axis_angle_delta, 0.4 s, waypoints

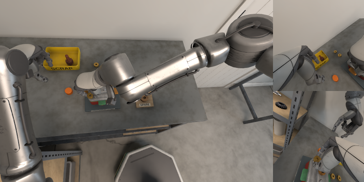R 559 245 971, 0 0 -100, 43 90 0, 10, tips 16 33 134, 17 69 135, 7 49 68, -11 47 60. L 656 362 1049, -2 -10 -99, -94 33 -1, 29, tips 13 -20 134, 16 -82 136, 7 -47 80, -11 -44 71. Base. Camera 329 208 1506, 33 -26 -91, -33 -93 15

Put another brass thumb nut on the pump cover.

right position: 0.1 -0.1 -1.4; rotation: -0.01 0.02 -1.00 6.5; gripper: 0.0; thumb: 0.2 1.9 -0.6; index: 0.3 -1.9 -0.6; middle: 0.0 0.0 0.0; ring: 0.0 -0.1 0.0
left position: 0.0 0.0 0.0; thumb: 0.0 0.1 0.0; index: 0.0 0.0 0.0; middle: 0.0 0.0 0.0; ring: 0.0 0.0 -0.1
